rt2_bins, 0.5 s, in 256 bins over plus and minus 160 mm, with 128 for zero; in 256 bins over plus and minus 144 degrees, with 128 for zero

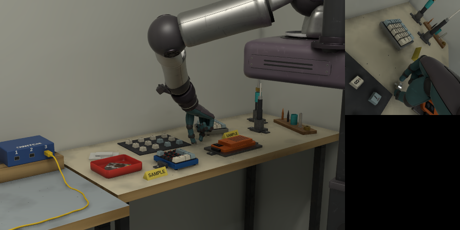R 534 -192 840, 0 0 -100, -7 -100 0, 11, tips 15 28 124, 15 65 125, 6 43 74, -10 40 66, -22 39 59. Base. Camera -442 1091 1311, 63 -74 -24, -76 -65 0

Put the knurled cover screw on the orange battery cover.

0 128 128 127 128 128 128 244 128 133 127 128 123 127 128 128 126 128 128 126 129 129 127 128 128 128
